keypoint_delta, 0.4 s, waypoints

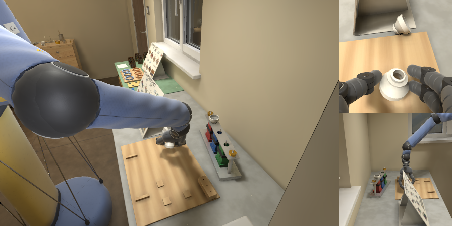R -24 670 746, -19 81 56, 98 10 19, 43, tips 0 -34 177, 15 29 178, -15 33 179. Base. Camera 1471, -2 54 84, 100 4 0

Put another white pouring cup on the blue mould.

R508474539519540360490544355t500503500i500502500m500496499 B500500500
